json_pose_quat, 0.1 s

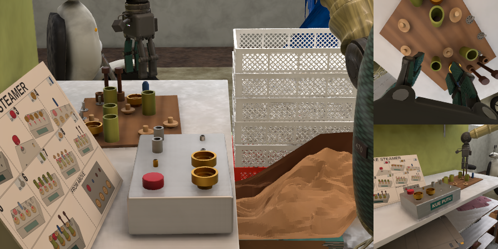R 609 -477 143, -1 1 -100, 41 -91 -1, 63. Camera 732 1112 581, -14 -92 -35, -99 16 -2
{"arm": {"position": [0.609, -0.477, 0.143], "rotation": [0.004, -0.978, -0.209, 0.002], "gripper": 0.063}}

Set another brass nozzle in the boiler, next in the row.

{"arm": {"position": [0.618, -0.537, 0.140], "rotation": [-0.001, -0.969, -0.247, 0.001]}}
